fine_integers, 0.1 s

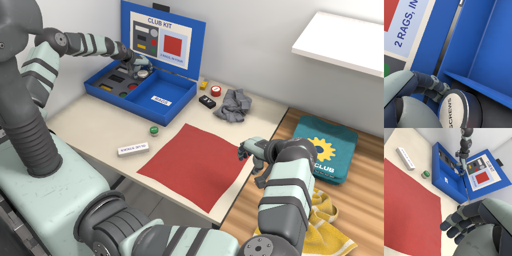R 440 -249 193, 5 17 -98, 29 94 17, 36, tips 12 15 104, 18 64 105, 3 64 105, -10 64 102. L 652 435 44, 8 19 -98, -99 12 -6, 49, tips 11 -7 104, 20 -69 106, 5 -68 105, -9 -36 47. Base. Camera -47 -505 853, 52 49 -70, 67 -74 -1
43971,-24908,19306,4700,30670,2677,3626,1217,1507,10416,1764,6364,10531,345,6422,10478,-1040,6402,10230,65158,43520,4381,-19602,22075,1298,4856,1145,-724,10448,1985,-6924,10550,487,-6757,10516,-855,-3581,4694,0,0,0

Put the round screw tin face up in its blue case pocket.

44032,-24872,19303,4705,30678,2685,3649,1198,1488,10428,1758,6321,10534,343,6432,10506,-1043,6383,10227,65112,43581,3908,-19614,22072,1248,3382,1345,-1524,10448,1985,-6624,10550,487,-6457,10516,-852,-3537,4728,-5,19,-2
